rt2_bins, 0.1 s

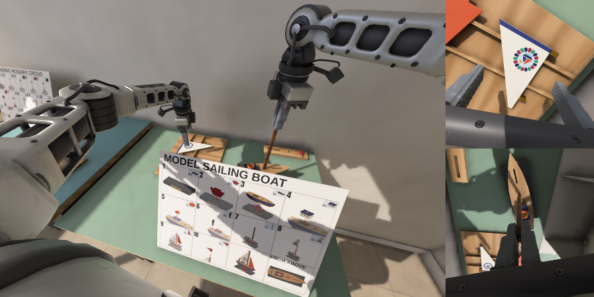R 497 -3 1109, -1 1 -100, -92 -39 0, 6. L 577 357 912, 0 0 -100, 94 35 0, 93. Base. Head 19 44. Camera 118 27 1345, 68 24 -69, 33 -94 0

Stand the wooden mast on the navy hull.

0 128 128 126 128 128 128 254 128 127 125 128 128 128 39 128 128 128 128 128
